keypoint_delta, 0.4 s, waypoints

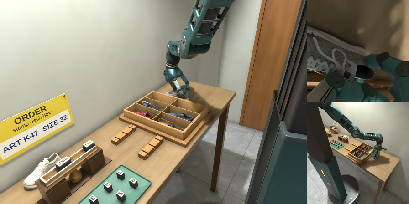R 125 499 945, 39 88 -27, 73 -47 -49, 31, tips 0 30 106, 18 10 153, -17 10 153. Base. Camera 1356, -3 49 87, 100 6 0

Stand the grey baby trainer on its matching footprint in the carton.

R500471500512494493490508508t500499500i490494496m511494495 B500500500
